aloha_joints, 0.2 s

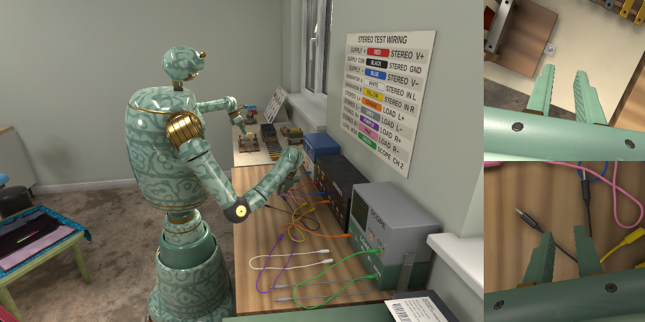R joints 28 19 -18 106 103 -138 -6, 441 -147 89, -3 41 -91, 100 5 -1, 23. L joints -5 70 13 109 91 -87 39, 445 502 160, 40 1 -92, 1 -100 -1, 23. Torso joints 315. Base. Camera 54 -1134 707, 20 89 -41, 97 -24 -7
[-0.080, 1.226, 0.232, 1.894, 1.589, -1.526, 0.689, 0.21, 0.496, 0.325, -0.315, 1.854, 1.790, -2.407, -0.100, 0.21, 0.315, 0.000, 0.000, 0.000]

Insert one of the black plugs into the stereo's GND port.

[-0.081, 1.225, 0.233, 1.895, 1.589, -1.526, 0.690, 0.21, 0.493, 0.334, -0.342, 1.861, 1.825, -2.422, -0.139, 0.21, 0.315, 0.000, 0.000, 0.000]
